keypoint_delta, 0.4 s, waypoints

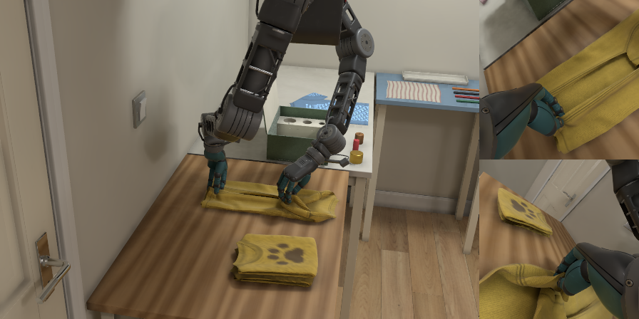R 172 917 1613, -25 97 -1, -79 -21 -58, 0, tips 10 49 120, 21 54 124, 4 61 127, -13 52 122. L -56 930 1679, -11 83 -55, -17 -56 -81, 0, tips 14 -46 121, 23 -55 125, 3 -55 124, -12 -50 122. Base. Camera 965, 1 44 90, 100 -2 0

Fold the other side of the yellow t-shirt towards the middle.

R502500503498500500498500500t510526484i499481490m501483491r500500499 L500501503500498498500498498t506472483i497520491m502510495r500500500
